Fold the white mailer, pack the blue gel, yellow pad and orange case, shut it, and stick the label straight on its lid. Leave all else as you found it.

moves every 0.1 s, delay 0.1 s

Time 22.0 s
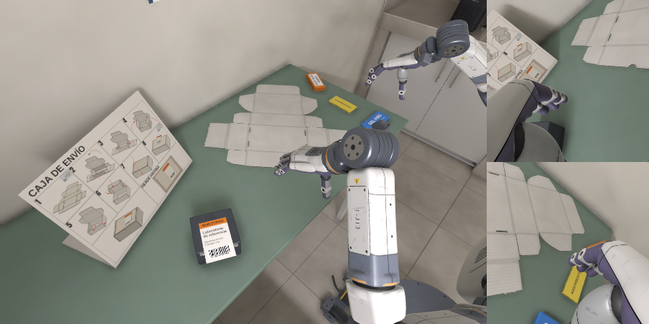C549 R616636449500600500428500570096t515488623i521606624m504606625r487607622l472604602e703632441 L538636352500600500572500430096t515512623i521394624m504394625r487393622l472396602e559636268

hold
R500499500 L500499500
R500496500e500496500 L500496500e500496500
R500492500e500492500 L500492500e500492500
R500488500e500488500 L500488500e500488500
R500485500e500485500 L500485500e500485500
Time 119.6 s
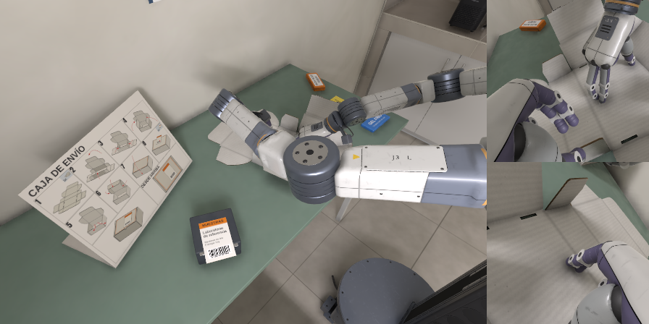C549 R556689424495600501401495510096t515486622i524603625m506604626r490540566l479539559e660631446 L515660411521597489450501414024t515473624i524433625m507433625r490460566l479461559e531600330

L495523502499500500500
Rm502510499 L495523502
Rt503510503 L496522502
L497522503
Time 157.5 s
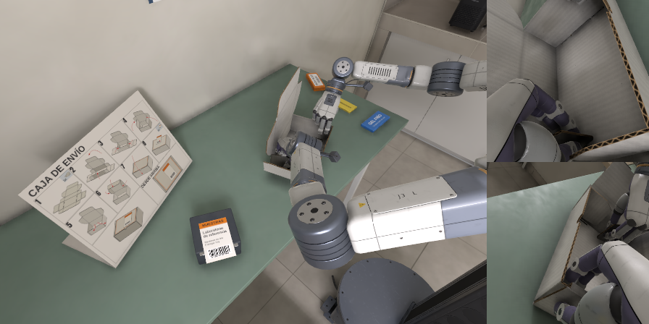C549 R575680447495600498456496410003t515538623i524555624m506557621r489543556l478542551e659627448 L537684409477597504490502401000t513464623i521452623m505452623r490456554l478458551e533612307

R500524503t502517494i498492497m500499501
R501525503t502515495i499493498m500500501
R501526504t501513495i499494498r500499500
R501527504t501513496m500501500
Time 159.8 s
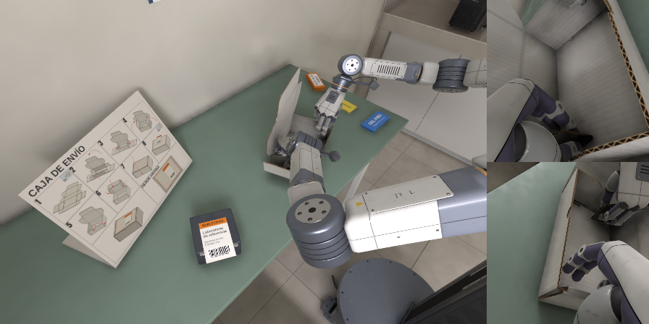C549 R578676448507599508435511425068t515506624i524590625m506588625r490541564l478539558e666626452 L537685409477597504490502400000t514464623i521452623m505452622r490457554l478458550e533612306

R500503497502527500500
R501503497502528500500r500500501
R500502496502529500500
R498503495502530501500
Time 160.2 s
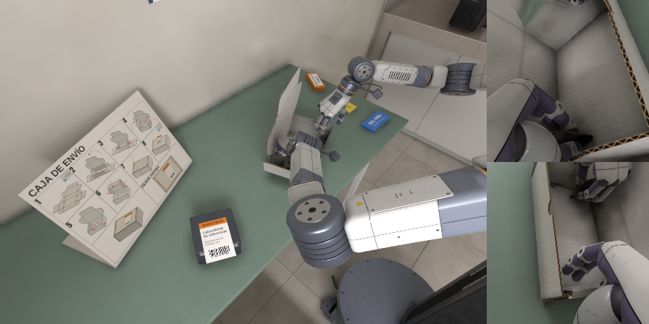C549 R580675446510599509413514453067t515506624i524588625m506588626r490540566l479539559e674630452 L537685409477597504490502400000t514464623i521452623m505452622r490457554l478458550e533612306

R497503494502531500500
R495503493502531500500
R494502493502530500500
R493503493502529499500
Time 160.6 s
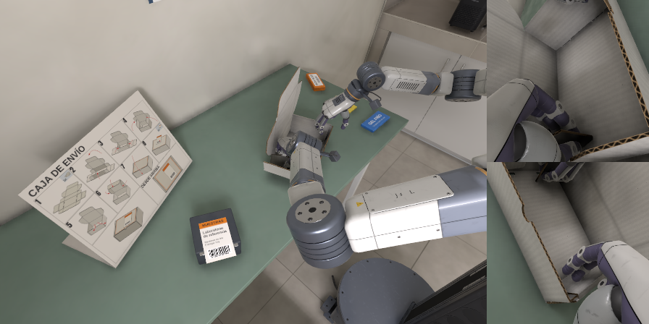C549 R580675444513599508402513488067t515506624i524588625m506588626r490540566l479539559e678634449 L537685409477597504490502400000t514464623i521452623m505452622r490457554l478458550e533612306

R492503495503528499500
R490503496503525499500
R488504498502522499500e484506490
R486503500500519499500
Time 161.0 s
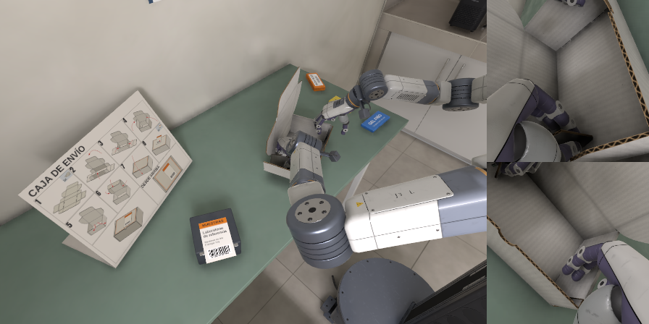C549 R579675441515599506404513525067t515506624i524588625m507588626r490540566l479539559e674639443 L537685409477597504490502400000t514464623i521452623m505452622r490457554l478458550e533612306

R485503503500515499500
R484503504500512499500
R485503506m499502499
R485503507
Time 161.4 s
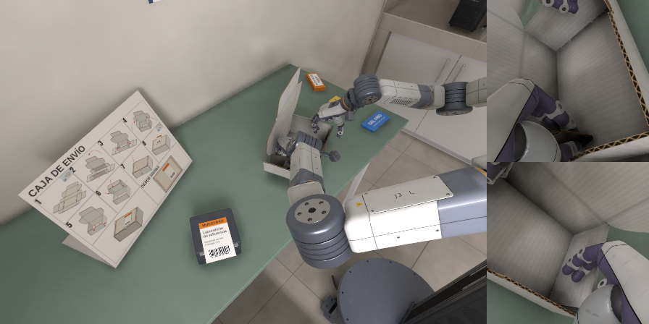C549 R575675440517599503414513549067t515506624i524588625m507587625r490540566l479539559e668640440 L537685409477597504490502401000t514464623i521452623m505452622r490457554l478458550e533612306

R487503507
R489503506m499503500
R491504505
R493503504m499503501
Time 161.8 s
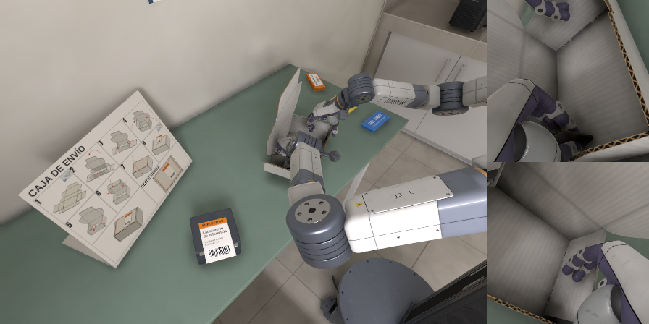C549 R571675441517599503415513551067t515506624i524588625m506587624r490540566l479539559e664639439 L537685409477597504490502401000t514464623i521452623m505452622r490457554l478458550e533612306

R494503504
hold
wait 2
R495505503i500496500m500496500
R494506504m500495500
